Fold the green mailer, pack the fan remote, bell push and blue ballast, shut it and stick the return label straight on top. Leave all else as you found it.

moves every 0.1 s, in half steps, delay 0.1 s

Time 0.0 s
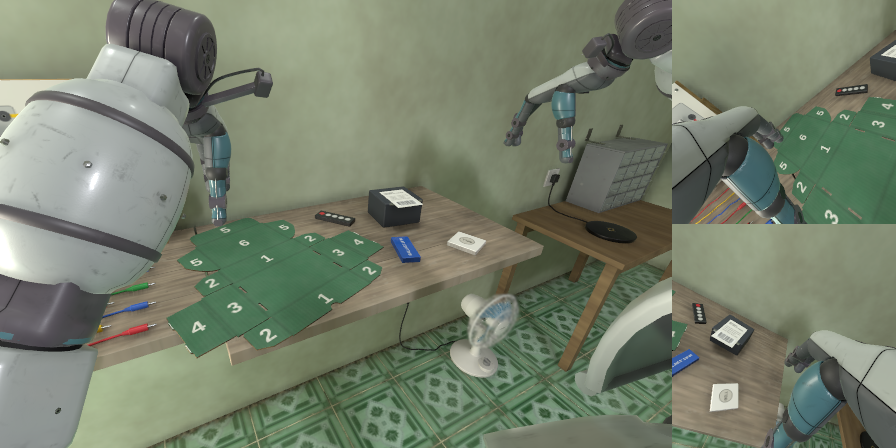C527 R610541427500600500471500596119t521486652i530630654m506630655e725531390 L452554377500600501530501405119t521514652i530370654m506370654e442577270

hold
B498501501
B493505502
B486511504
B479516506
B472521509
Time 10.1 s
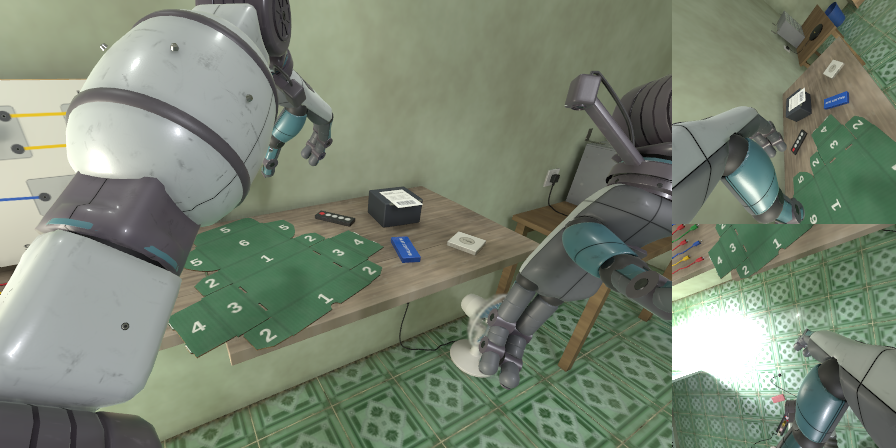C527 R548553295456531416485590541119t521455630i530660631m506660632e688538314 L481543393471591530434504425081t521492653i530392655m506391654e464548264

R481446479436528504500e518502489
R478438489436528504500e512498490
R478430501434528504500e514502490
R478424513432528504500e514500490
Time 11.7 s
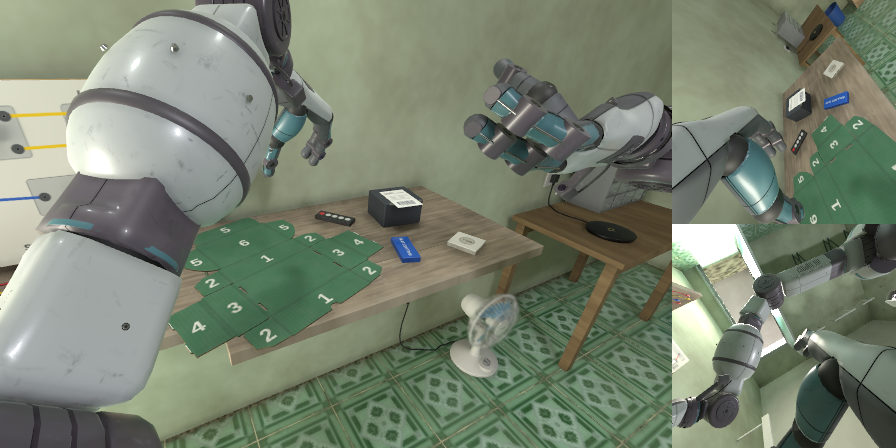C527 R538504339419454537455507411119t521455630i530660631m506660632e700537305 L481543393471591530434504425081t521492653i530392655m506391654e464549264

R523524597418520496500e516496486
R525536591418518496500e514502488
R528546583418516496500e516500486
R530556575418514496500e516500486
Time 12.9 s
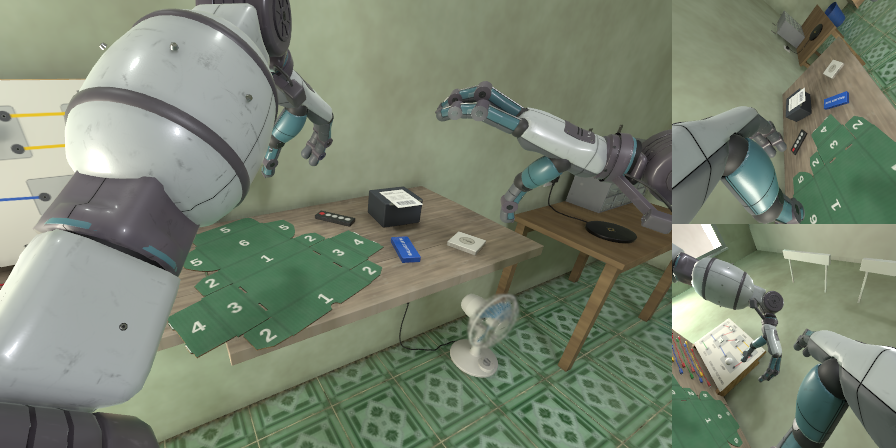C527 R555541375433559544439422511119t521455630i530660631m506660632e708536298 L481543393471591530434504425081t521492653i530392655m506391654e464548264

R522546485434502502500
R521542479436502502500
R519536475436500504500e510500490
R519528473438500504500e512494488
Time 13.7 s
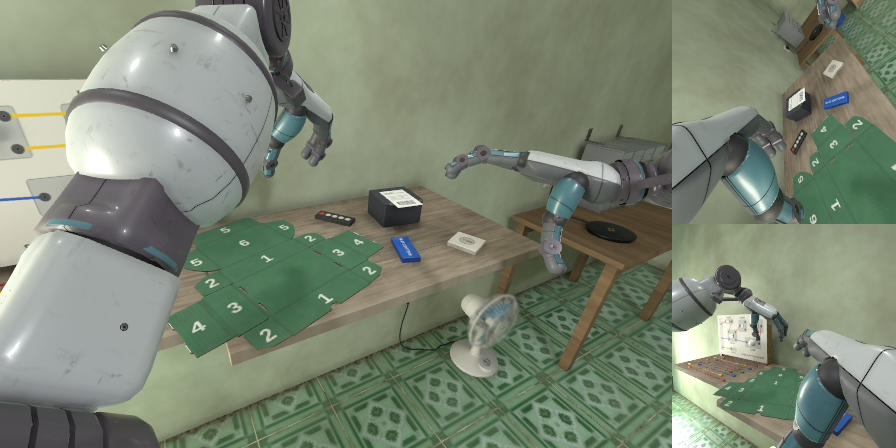C527 R563555363429568483442457569119t521455630i530660631m506660632e712536294 L481543393471591530434504425081t521492653i530392655m506391654e464549264

R513502470454496507500
R511498472456496507500
R511496472460496505500
R511492476464496505500
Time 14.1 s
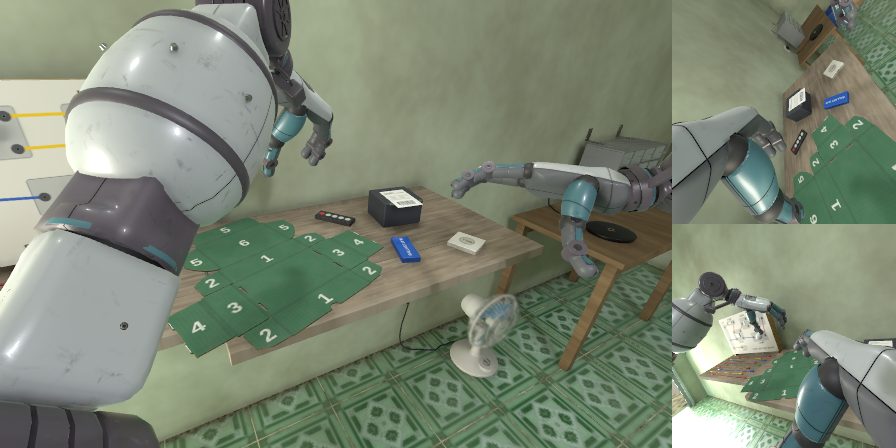C527 R565555355427555461442479579119t521455630i530660631m506660632e714537292 L481543393471591530434504425081t521492653i530392655m506391654e464548264

R511492478468496505500
R509490480470496505500e504496496
R507490482474496505500e504494496
R506490484478496503500e504494496
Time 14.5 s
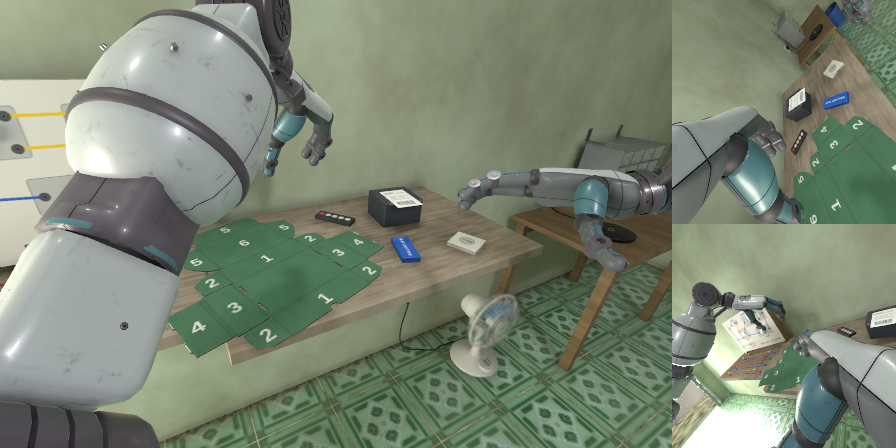C527 R567552350426542447440495580119t521455630i530660631m506660632e715537291 L481543393471591530434504425081t521492653i530392655m506391654e464548264

R506492486480496503500
R506490490484498504500
R504494492486498504500
R502496494490498502500
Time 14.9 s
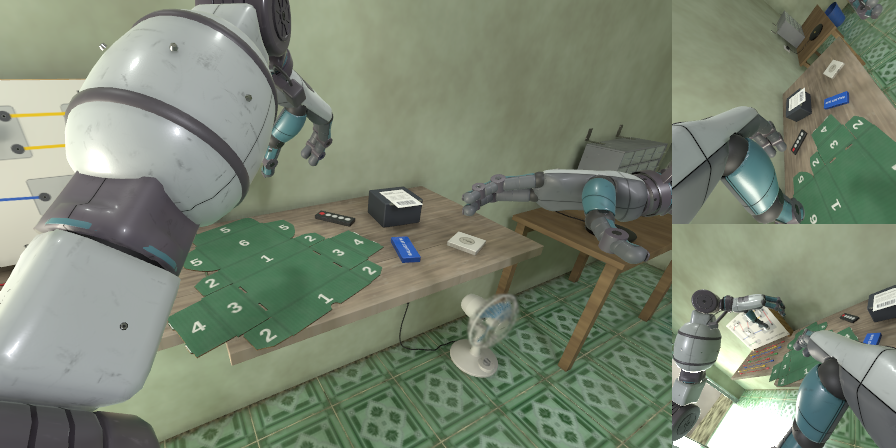C527 R568550348426533441439504579119t521455630i530660631m506660632e715536290 L481543393471591530434504425081t521492653i530392655m506391654e464548264

R502496496494498502500
hold
R500500500498500500500
R500500500
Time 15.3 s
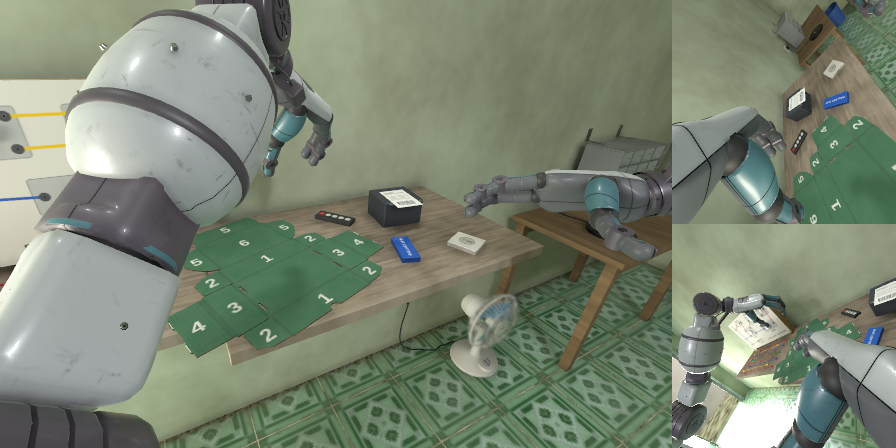C527 R569549347426530439438506578119t521455630i530660631m506660632e716537290 L481543393471591530434504425081t521492653i530392655m506391654e464548264

hold
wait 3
R500506500e500508500 L500506500
R500516500e500532502 L500518500e506526506
R500530502e500552502 L500532502e510544510
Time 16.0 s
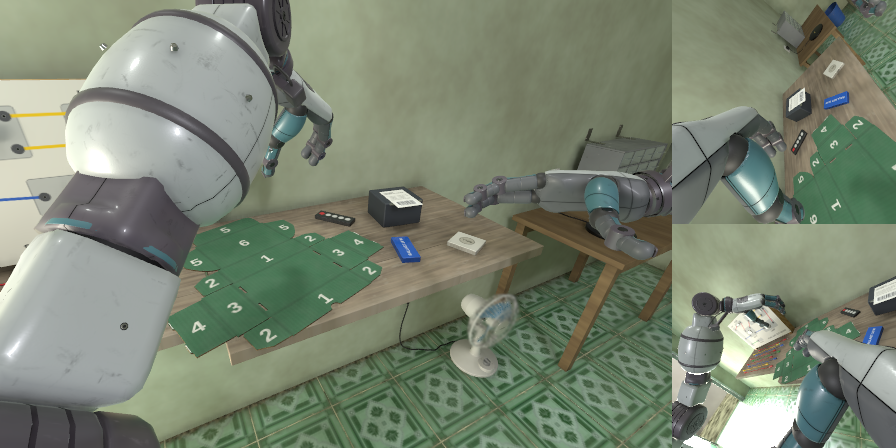C527 R569550347426529439438507578119t521455630i530660631m506660632e715537290 L481543393471591530434504425081t521492653i530392655m506391654e464549264

R500542504e500564502 L500542504e508554510
R500550502e500566502 L500552504e504560510
R498552500e500564502 L500554502e502562508
R498542500e500556502 L500544500e500552508
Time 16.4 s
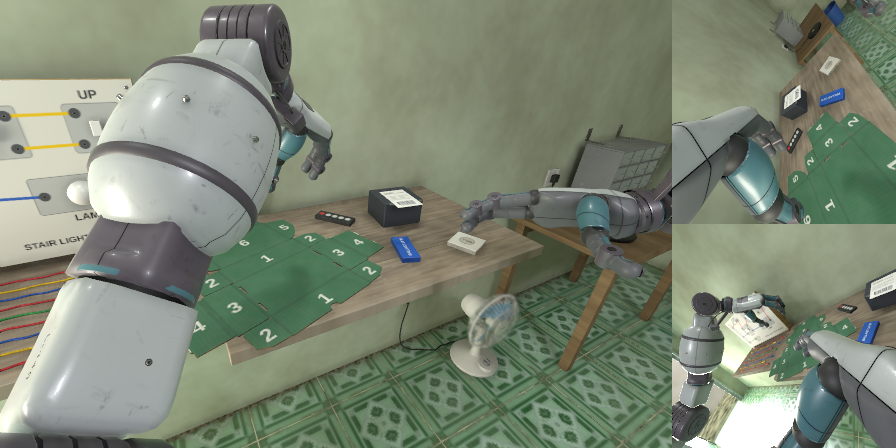C527 R569558347427530439438507578119t521455630i530660631m506660632e715549290 L481552394471591530434504425081t521492653i530392655m506391654e465560266

R500536500e500548502 L500534500e498544508
R500534500e500546502 L500534500498500500500e498544510
R500542500e500554504 L500544500e498554510
R500548502498500500500e500560504 L500548502e496558510
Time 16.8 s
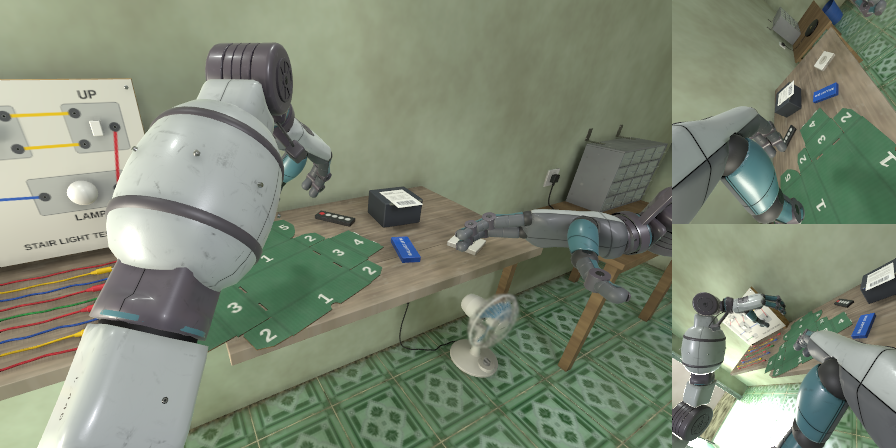C527 R568566347426529439438507578119t521455630i530660631m506660632e715560291 L481560394471591530434504425081t521492653i530392655m506391654e465570267

R500550502e500560502 L500548502e496560510
R500544500e500558504 L500544500e496560510
R500544500e500556504 L500544498e494560510
R500544500e500556504 L498546500e494560510
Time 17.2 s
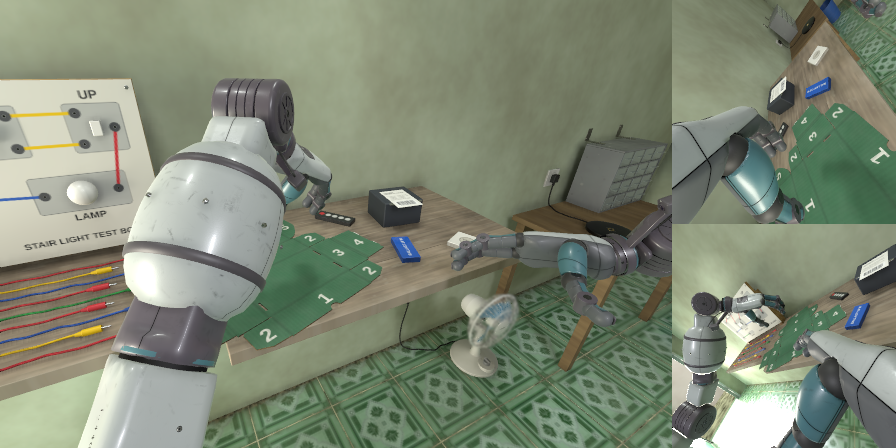C527 R568576347426529439438508578119t521455630i530660631m506660632e716572291 L481570394471591530434503425081t521492653i530392655m506391654e464582269

R498544500e500556504 L498544502e494558512
R500546500e500558504 L500544502e494558512
R500544500e500558504 L502542500e494560512
R500544500e500558502 L500544498e494562512
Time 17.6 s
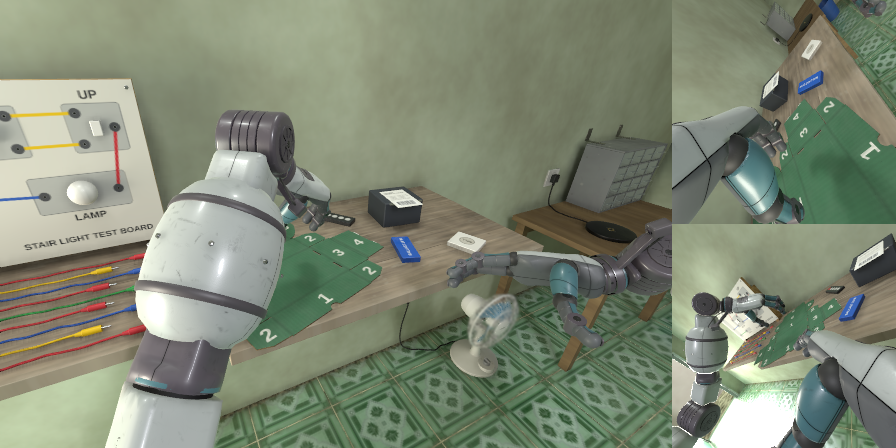C527 R568586347426529439438508578119t521455630i530660631m506660632e716584292 L481580394471591530434503425081t521492653i530392655m506391654e463595272

R500544500e502558502 L500544498500500500500e496562512
R500542498e502556502 L500540498e496558512
R502534498502500500500e502554502 L502532498e496550514
R502524498e500550502 L502522498e496542514
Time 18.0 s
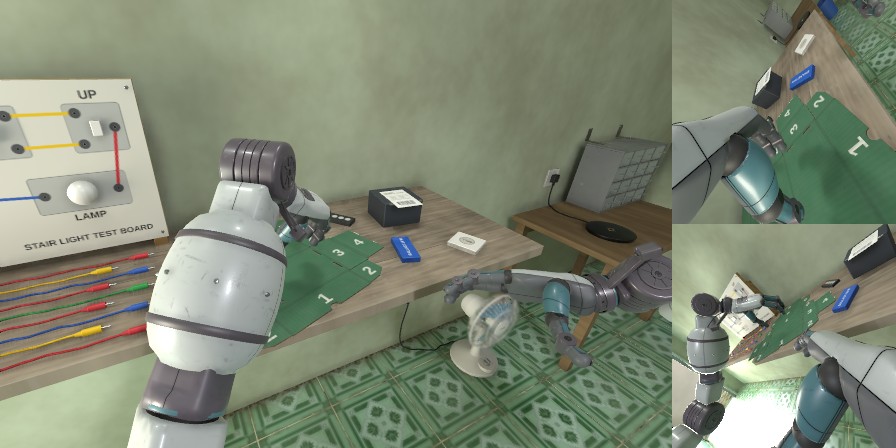C527 R568595347426529439438508578119t521455630i530660631m506660632e716595293 L481589394471591530434504425081t521492653i530392655m506391654e462607274

R500514498e498540502 L502510498502500500500e498528510
R500504498e498524502 L500502498e502510506
hold
hold
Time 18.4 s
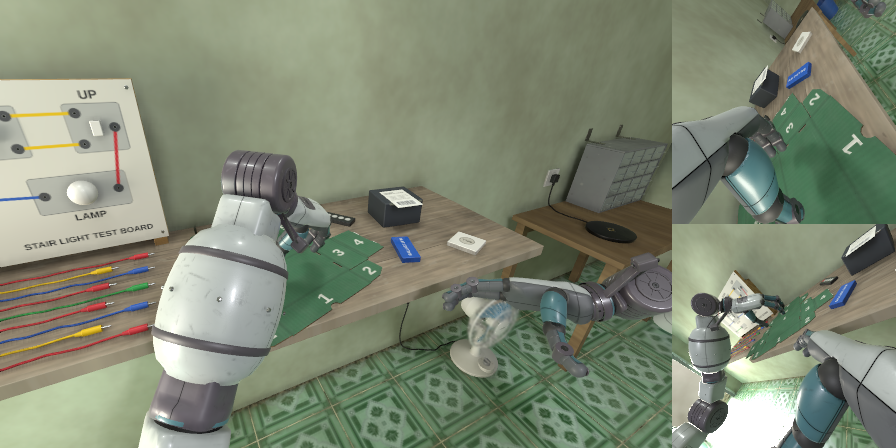C527 R568598347426530439438507578119t521455630i530660631m506660632e716603293 L481591393471591531434504425081t521492653i530392655m506391654e461613276

hold
L500504502
R498504500 L496504506
R498510496 L486508516
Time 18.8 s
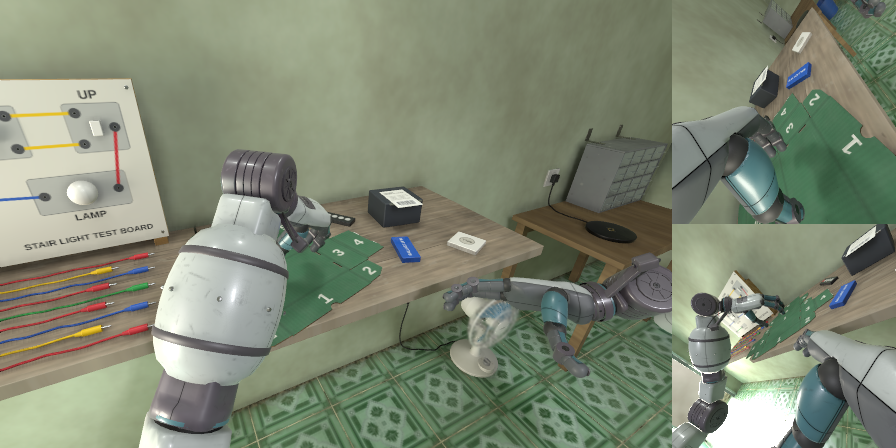C527 R569598347426530439438507578119t521455630i530660631m506660632e716603293 L481591393471591531434504425081t521492653i530392655m506391654e461613276

R494522494 L469516531
R492536490 L450524551
R488544488 L442528560500500502500
R488546488 L448534554
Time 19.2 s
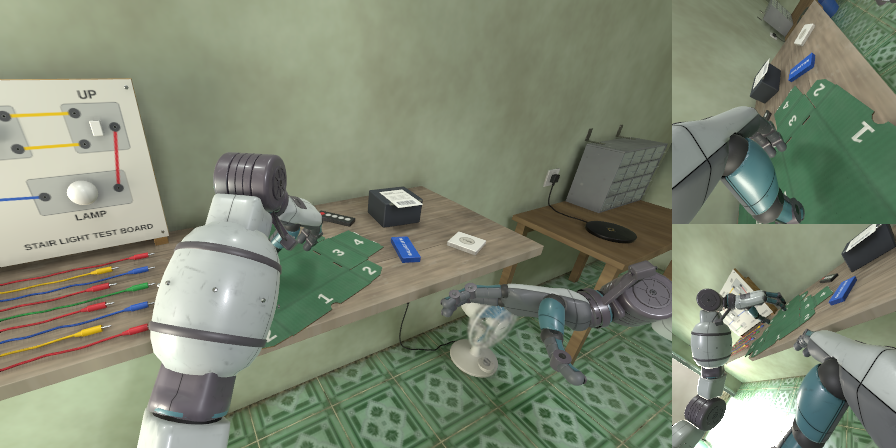C527 R567602345426530439438507578119t521455630i530660631m506660632e716604293 L475594399471591530434504425081t521492653i530392655m506391654e462611277

R488548488500500502500 L463536539
R488548486 L479536521
R490542488 L494530508
R492532490 L500524502
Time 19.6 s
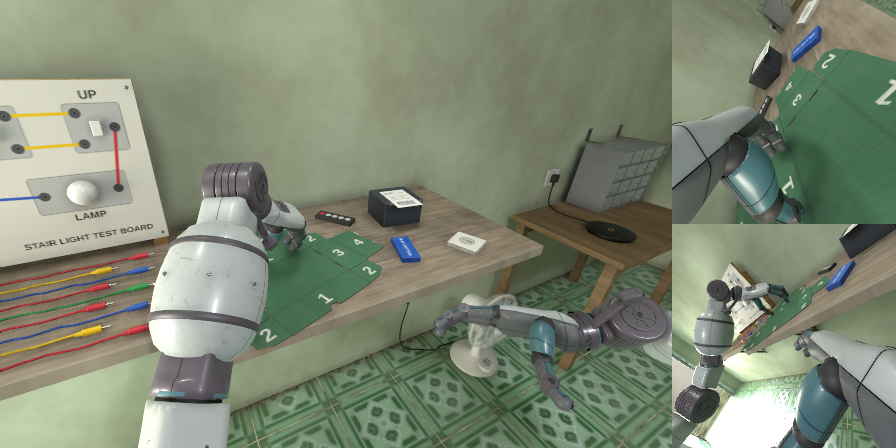C527 R565612343426529439438506578119t521455630i530660631m506660632e716606292 L467601408470591530434503425081t521492653i530392655m506391654e464608279

R494520494 L498520500
R496512498 L498520502
Li502499500
hold
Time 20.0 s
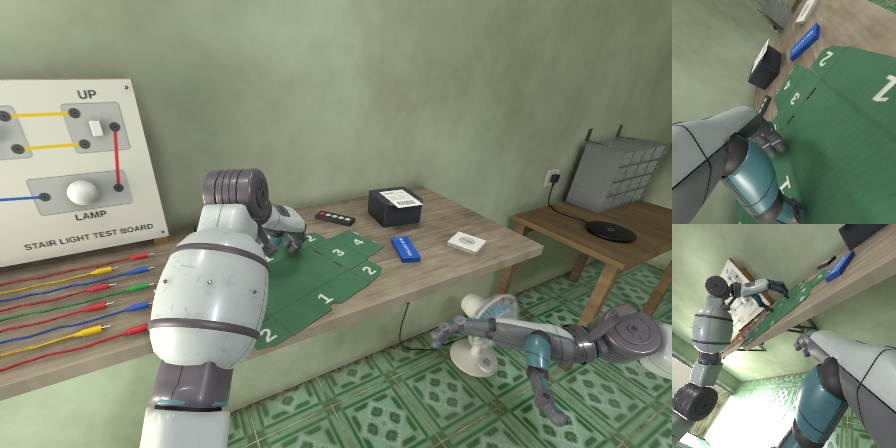C527 R564616341426529439438506578119t521455630i530660631m506660632e716608292 L467602408470590531434504425081t521492653i528392655m506391654e464610279

Li503499500
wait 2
R500504506 Lt502501500i503499500
hold
Li503499500
Li503499500
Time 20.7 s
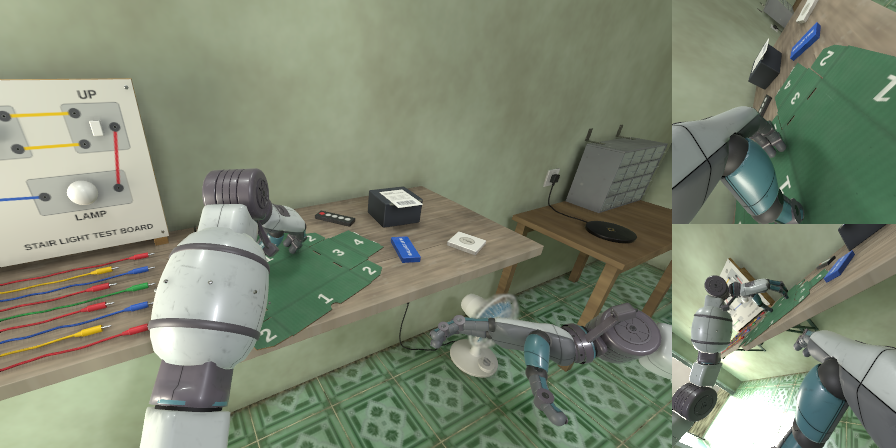C527 R564616342426529439438506578119t521455630i530660631m506660632e716608292 L467602408470590531435504425081t521493653i530392654m506391654e464610279

Li504499500
hold
L500518500496502500500
L502516496496504500500
L508514484496508500500
L519512469496516500500i503500501
L527510455498522502500t504501500
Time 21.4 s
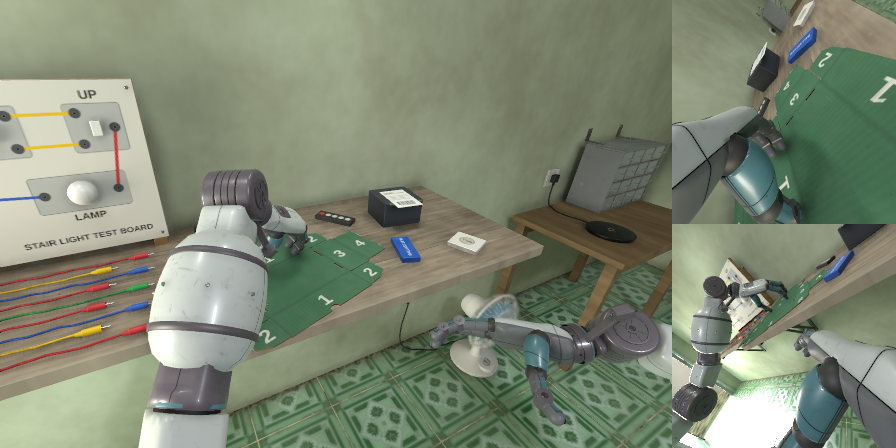C527 R564617342426529439438506578119t521455630i530660631m506660632e716608292 L468602406472590532432504427082t520492653i531390654m506391654e464611278

L534510445498524502500
L536512441496526500500i501502500
L536512439494526500500t501500500i501503500
L536512439496524500500i501503500e469520473
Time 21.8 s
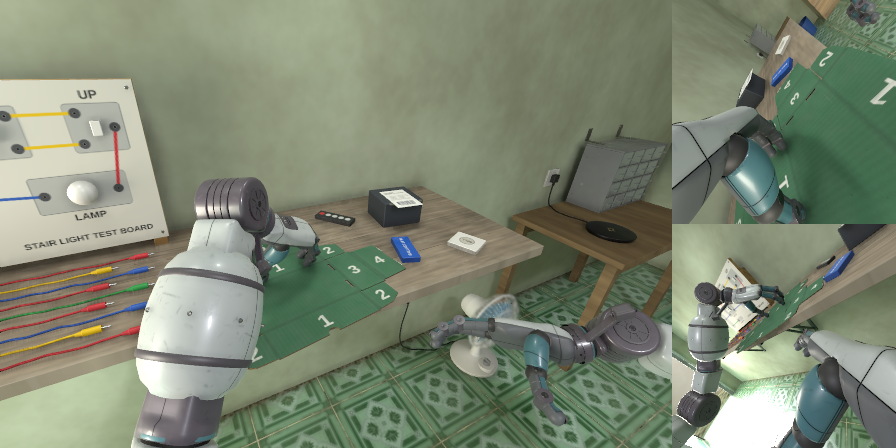C527 R564616342426529439438506578119t521455630i530660631m506660632e716608292 L475602395477590537421505439083t522493653i531389655m506391654e460618274

L536512439496522500500i502503500e459512467
L530512441496516500500i502503501
L526510445494510500500t501498501i502503501
L519502461i502503501
